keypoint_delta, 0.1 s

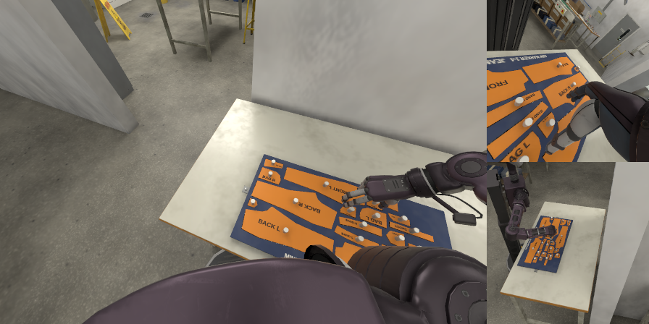R 325 457 153, 0 100 0, -99 0 11, 81, tips 13 -8 104, 20 86 105, 6 88 106, -8 34 54, -18 33 48. Base. Camera 1343, 0 85 53, 100 0 0

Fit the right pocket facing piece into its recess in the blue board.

R500466501500501499500500499t500498500i500503499m500502500r500500501l500500500 B500500500
